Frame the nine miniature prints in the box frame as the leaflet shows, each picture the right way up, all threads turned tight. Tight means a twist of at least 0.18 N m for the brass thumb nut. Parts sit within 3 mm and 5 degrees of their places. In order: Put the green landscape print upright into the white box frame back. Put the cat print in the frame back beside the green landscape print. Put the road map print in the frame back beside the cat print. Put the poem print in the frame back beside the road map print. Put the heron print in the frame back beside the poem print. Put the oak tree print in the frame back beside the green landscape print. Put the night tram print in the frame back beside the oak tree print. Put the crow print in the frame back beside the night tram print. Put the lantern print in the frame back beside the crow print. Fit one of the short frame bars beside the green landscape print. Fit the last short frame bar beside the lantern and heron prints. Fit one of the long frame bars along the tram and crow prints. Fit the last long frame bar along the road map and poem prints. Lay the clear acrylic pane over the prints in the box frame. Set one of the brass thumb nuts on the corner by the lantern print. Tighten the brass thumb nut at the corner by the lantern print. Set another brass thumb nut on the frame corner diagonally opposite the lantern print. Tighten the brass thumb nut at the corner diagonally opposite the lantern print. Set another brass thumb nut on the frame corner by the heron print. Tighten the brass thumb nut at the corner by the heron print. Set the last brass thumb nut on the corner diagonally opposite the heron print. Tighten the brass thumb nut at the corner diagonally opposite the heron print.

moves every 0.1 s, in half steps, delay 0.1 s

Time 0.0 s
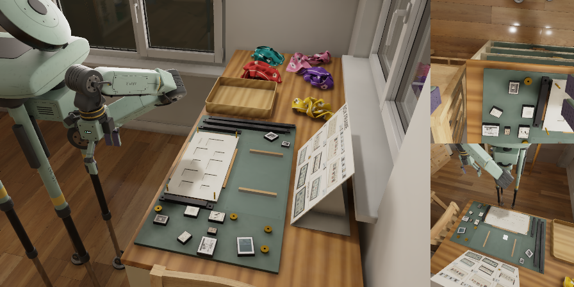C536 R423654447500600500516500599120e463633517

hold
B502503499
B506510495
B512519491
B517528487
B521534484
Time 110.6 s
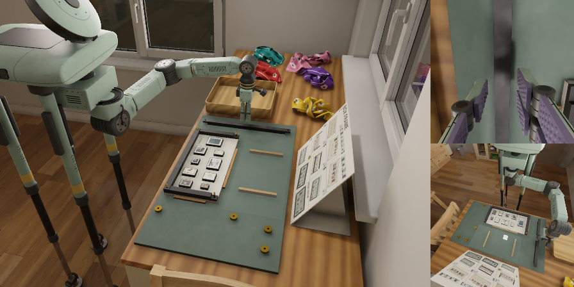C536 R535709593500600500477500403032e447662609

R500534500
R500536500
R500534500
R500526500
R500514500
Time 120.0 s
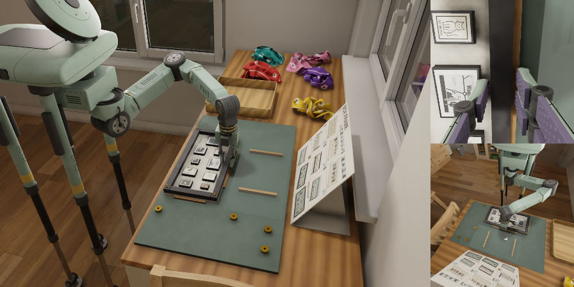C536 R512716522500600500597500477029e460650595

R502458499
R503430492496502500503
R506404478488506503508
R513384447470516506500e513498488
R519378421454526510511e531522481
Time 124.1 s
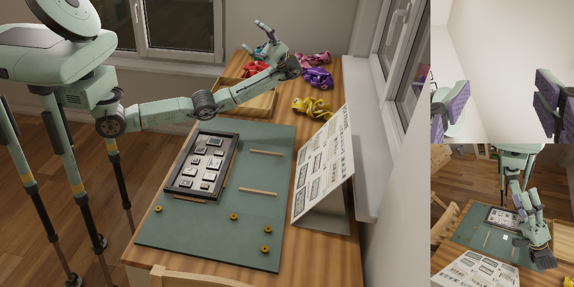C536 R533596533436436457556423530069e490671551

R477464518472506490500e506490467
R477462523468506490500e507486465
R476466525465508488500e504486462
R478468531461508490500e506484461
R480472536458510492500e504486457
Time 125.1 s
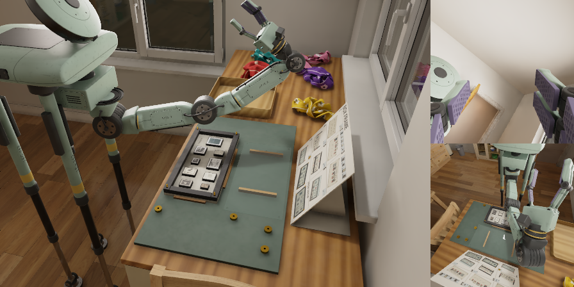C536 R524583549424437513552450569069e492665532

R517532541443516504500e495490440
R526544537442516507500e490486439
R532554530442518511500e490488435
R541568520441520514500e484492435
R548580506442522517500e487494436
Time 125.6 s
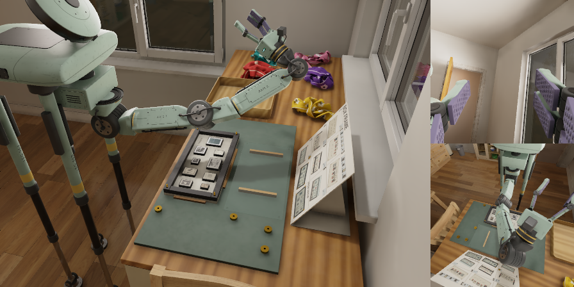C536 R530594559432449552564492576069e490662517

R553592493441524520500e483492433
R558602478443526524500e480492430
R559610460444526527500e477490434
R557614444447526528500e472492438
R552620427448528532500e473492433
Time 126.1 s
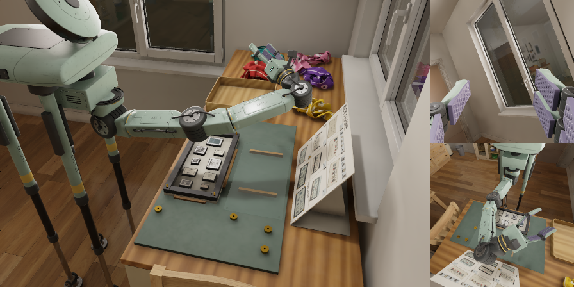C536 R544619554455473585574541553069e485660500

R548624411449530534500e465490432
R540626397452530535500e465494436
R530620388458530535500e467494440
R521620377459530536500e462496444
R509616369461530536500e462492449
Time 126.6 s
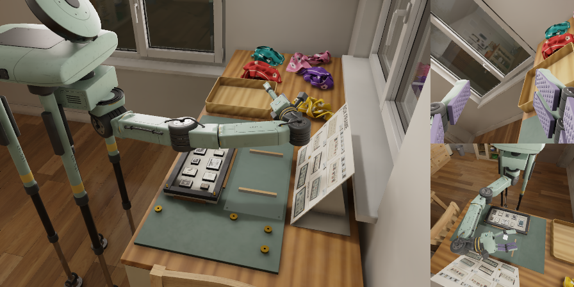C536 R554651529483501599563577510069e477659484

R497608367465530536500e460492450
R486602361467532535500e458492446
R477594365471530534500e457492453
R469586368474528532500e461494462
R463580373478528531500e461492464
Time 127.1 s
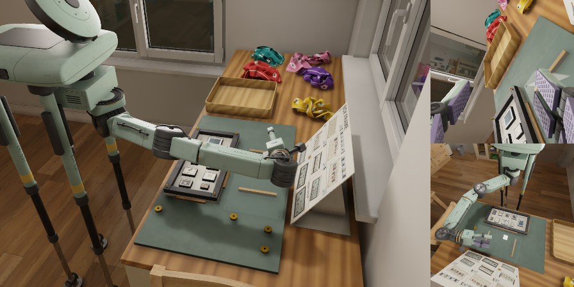C536 R552678494505528596534590472069e466658471

R457570381479526528500e463492468
R454560394483522527500e468496474
R451552403484520524500e468496474
R453544413485518521500e471496477
R459536426488516518500e474494485
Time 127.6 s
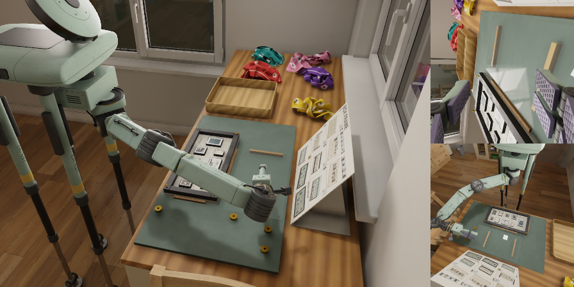C536 R540694465516545588504589454069e457657462

R461530438492514516500e480494489
R469522452493512514500
R477516464495508509500
R485510478496504506500
R492506490
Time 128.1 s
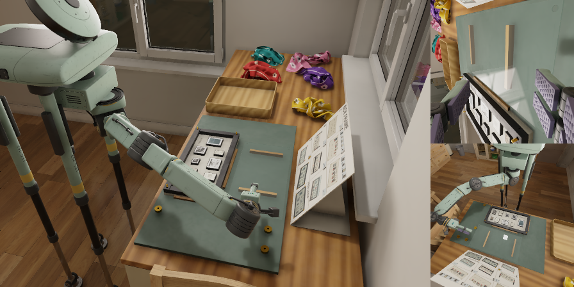C536 R532700451520552583489585449069e452656459

hold
hold
R501504502
R502518506504500498500
R503534507507500497500
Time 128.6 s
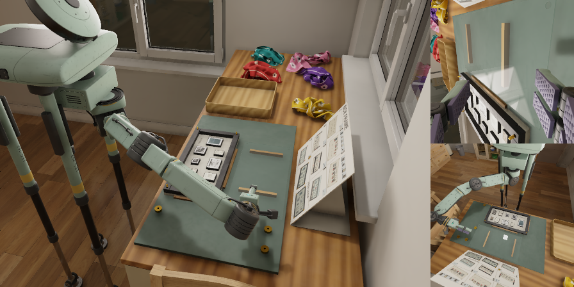C536 R532701451519553583488585449069e452656458

R505548511510500498500e492540486
R505550511508500499500e493548488
R501544508506500498500
R500534506
R503516512
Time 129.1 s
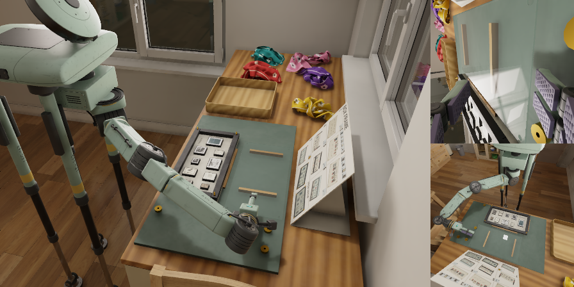C536 R532713453520547586490588454069e451666456

R503506518e486494493
R505496522e483490490
R505492524e481488491
R508484525e484486493
R509478527
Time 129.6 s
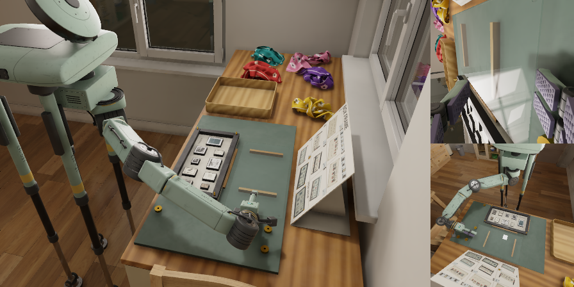C536 R534713459520547586489588454070e448665454

R507480534
R509484544
R512492549
R512496551
R512500551
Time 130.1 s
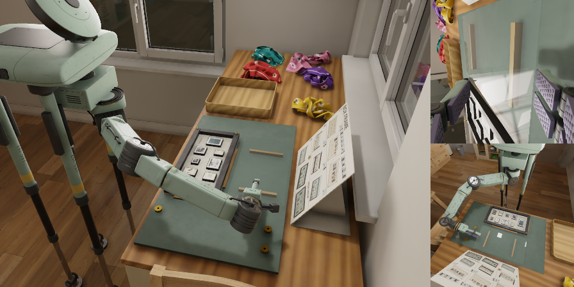C536 R536709469520547586490588454070e444659453

R513498553
R513500553e500480506
R513500553
R513500553
R513500553
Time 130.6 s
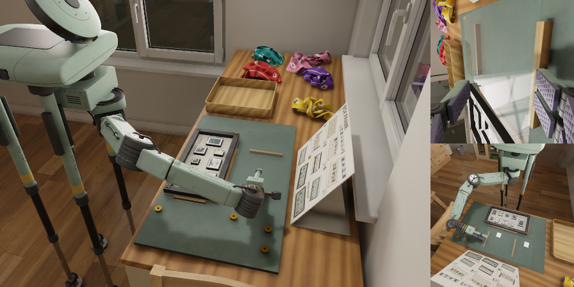C536 R540709483520547586490588454070e444654454

R510506546
R509512542
R507516534
R509516531
R508510529
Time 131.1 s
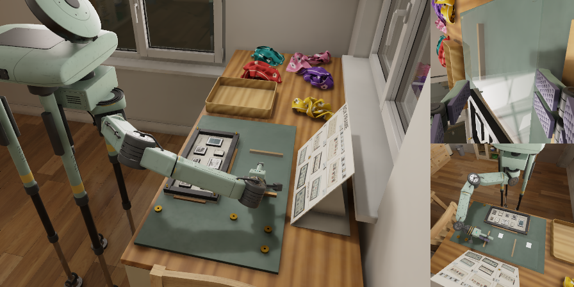C536 R542712494520547586490588454070e445654455

R509504531e509492507
R507500532
R507500532503502501500
R507502527510502498500
R507504523517500495500
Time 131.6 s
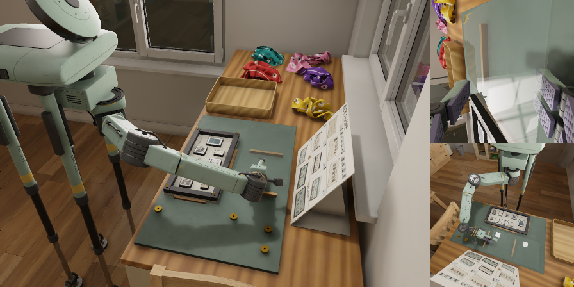C536 R544713501521546586489589455070e447653456

R503504514514500497500
hold
hold
hold
R499494498508500499487
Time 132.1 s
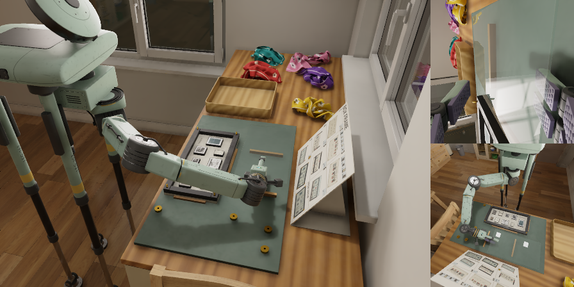C536 R545713504522539590491592462069e447658455

R498486496516500496473
R500482494521500493500
R500480496522500495464
R498484496520500496500
R498484496520500496500
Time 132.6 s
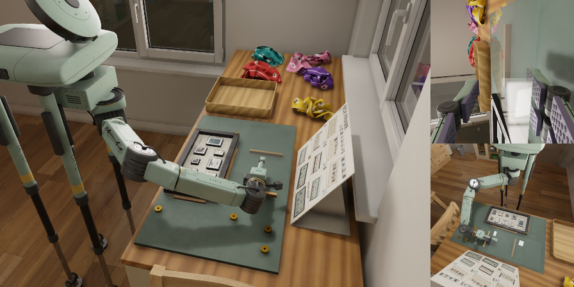C536 R544710503523525594494597476046e446664453

hold
hold
hold
R500498500500500500470
hold
hold
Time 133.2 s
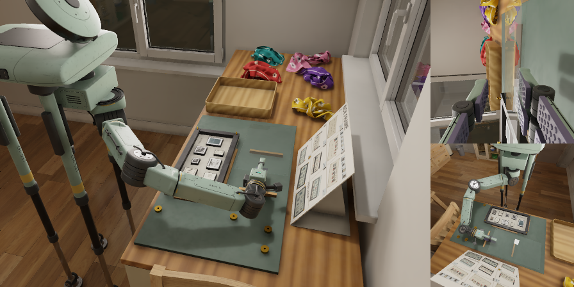C536 R544708502523518596496598483029e445668453

hold
hold
hold
R498500501
hold
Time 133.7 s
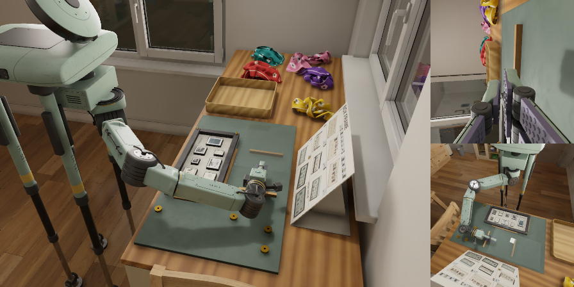C536 R544708502523518596496598483003e445668453

R498498494504500498500
R496494480512500497500
R491492467517500495500e498526496
R487486462524500495500
R470488465522500495500
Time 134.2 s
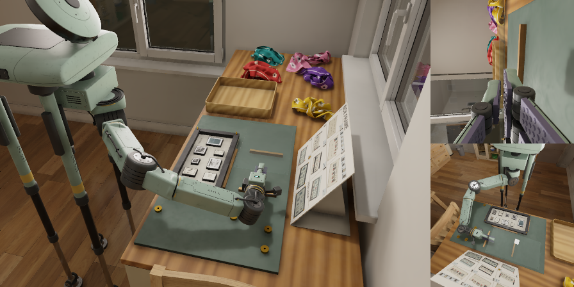C536 R543707498523510597498599490003e445670452

R448490469516500496500
R429494475512500497500
R417496482
R414498486e420488474
R412498486e424480479
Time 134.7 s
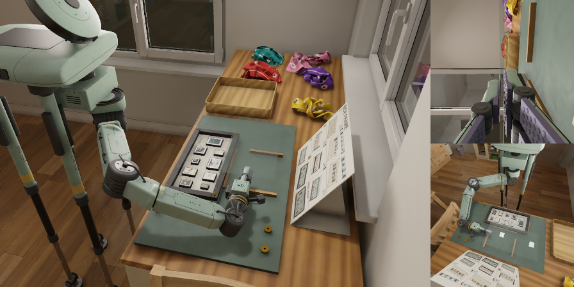C536 R527706491524501597499600499003e432673446

R412498486
R412500486
R412498486
R411498485e424482495
R411498485
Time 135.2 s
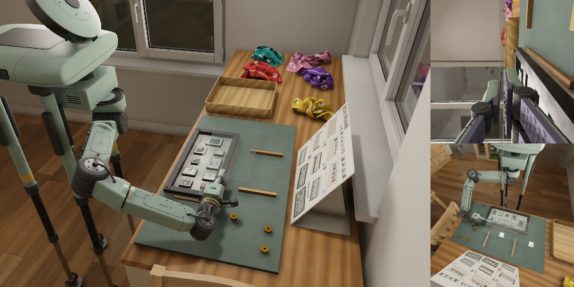C536 R505706488524501597499600499003e411668442

R414500486
R415502488
R419502486504500498500e431488507
R435506490
R463512494
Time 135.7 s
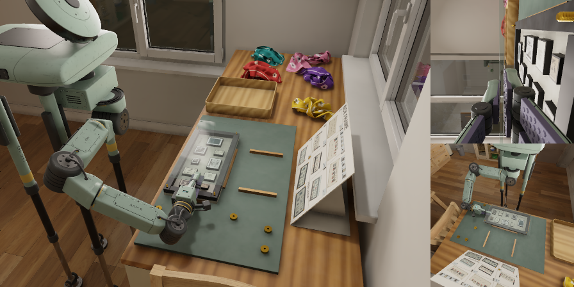C536 R483706484524501597500600499003e393663442

R487516499
R497512499
R497506499
hold
hold
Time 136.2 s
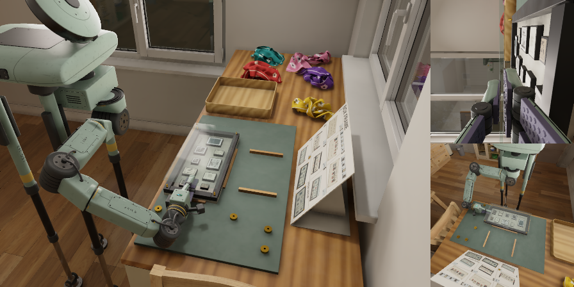C536 R480709483524501597500600499003e389664443

hold
R498500496
R500502494504502498500
R500502494502502499500
R499500498
hold
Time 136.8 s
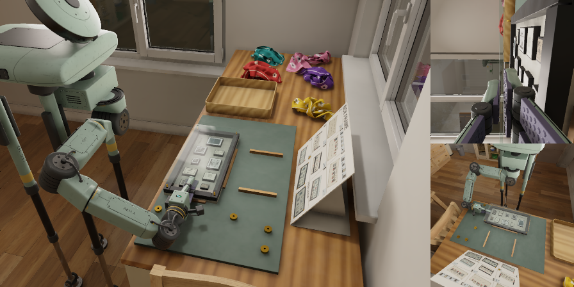C536 R480710482524502597500600498003e389664443

R499500503502500499500
hold
R501498502500500500500
R500498500500500500500
R500498500500500500500
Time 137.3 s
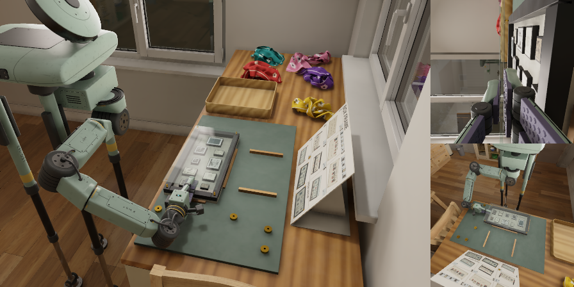C536 R480710483524504597499600496003e389663443

hold
hold
R500490496494500502515
R499484492486500503521
R496486484481500506500
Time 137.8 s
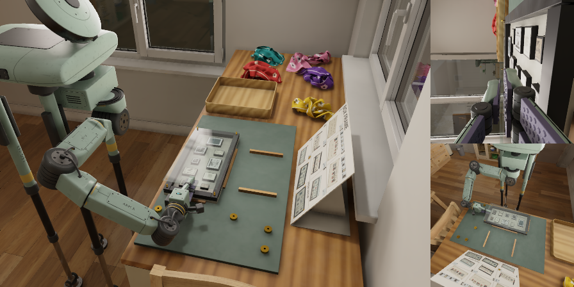C536 R480709482524509597498600491006e389661443

R494496481477500507521
R497502482473500507500
R498502486473500507500e489468511
R499502492473500507500e484480509
R498502494471500508500e482482509
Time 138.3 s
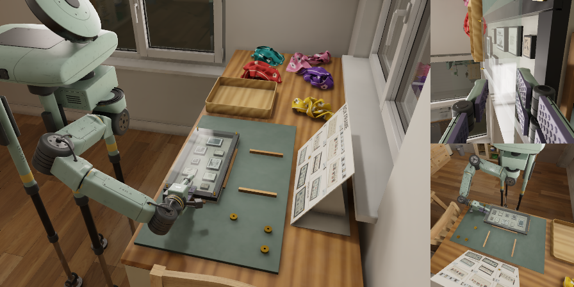C536 R479708478523531592492595470031e388650446

R498502496471500508500e485476511
R498502496471500508500e489480509
R500502496471500508500e490480508
R499504498471500508500e490482508
R500508500473500507500e495482509
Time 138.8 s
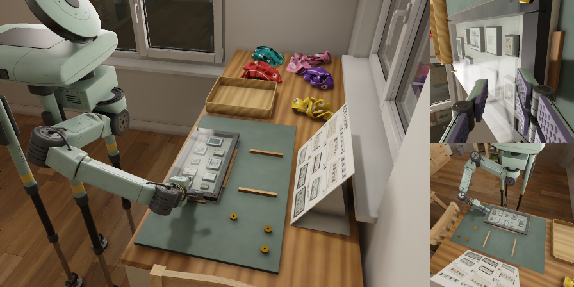C536 R479709477521555581486583446031e384645448

R500510500473500507500e497484508
R499510498478500505500e498490505
R498508496486500503500e496498502
R498506494493500503500e497510497
R497502493e495518493
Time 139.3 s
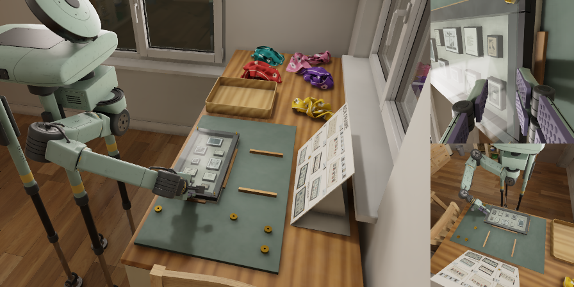C536 R479711477518570569483571432031e383642450

R498492490e491516495
R497480488e490514498
R497474486e490516498
R497470486
R498480490
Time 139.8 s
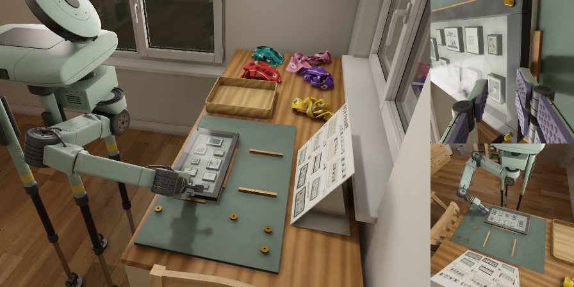C536 R478707474517571568482570431031e380646449

hold
hold
hold
R493494499496490500500e505510496
R485488495490476502500e510516492
R472492490477454501500
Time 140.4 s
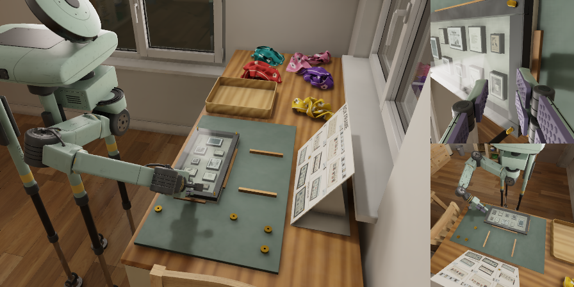C536 R477705473516572568484570430031e380646448

R460498486466434501503e539488495
R453502485460420497500e534484499
R449502482458414492500e517480504
R448502478459410484500e493478509
R449500480461410479505e469482513
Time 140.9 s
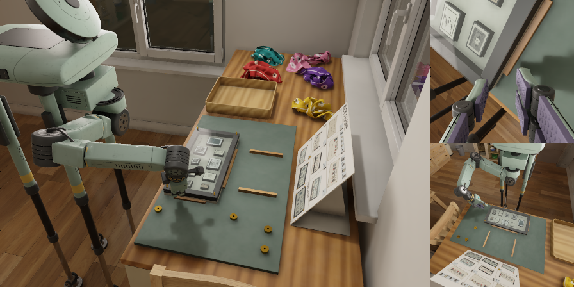C536 R467705470485589544531547417031e386644448

R450502479464410471500e440496516
R450502479469412467500
R456506482477418466500
R463512485485428469500
R477520492492456482500
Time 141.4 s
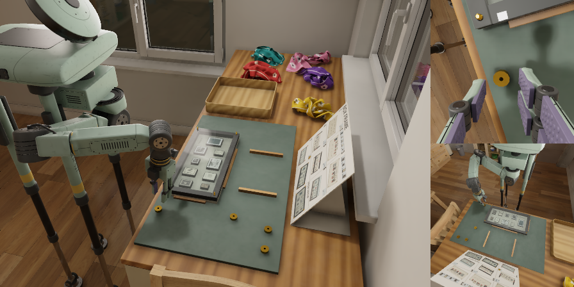C536 R455705464492600504590509458036e370646452

R490524498497482493500
R500520500
R502512499
R500506500
hold
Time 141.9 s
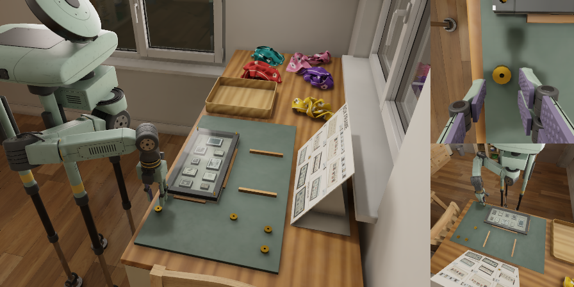C536 R452710463500600500597500477036e362653453

hold
hold
R500512500500506500500
R499526498500510500500
R500536500500510500500
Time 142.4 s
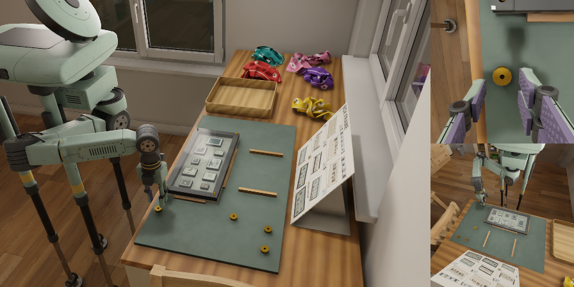C536 R452712463500600500597500474036e362654453

R500538500500508500500
R500534500
R500526500
R500516500
hold
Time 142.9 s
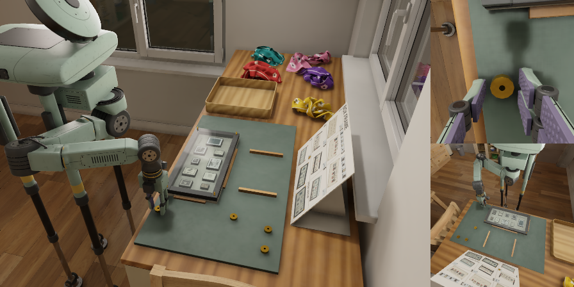C536 R452720463500600500595500470036e362657452

R500502500
R500500500500500500482
hold
hold
hold
